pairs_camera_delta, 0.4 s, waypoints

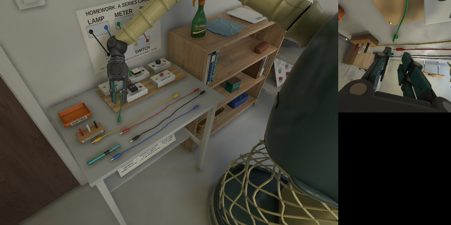R -212 -59 833, 6 100 -8, 100 -5 5, 27. Base. Camera 647, 0 -70 -72

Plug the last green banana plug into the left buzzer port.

position x=-2 y=+24 z=+4 rotation rx=-7.3 ry=+1.1 rz=+0.9 | base forward=+0 left=+0 turn_left=+0.0
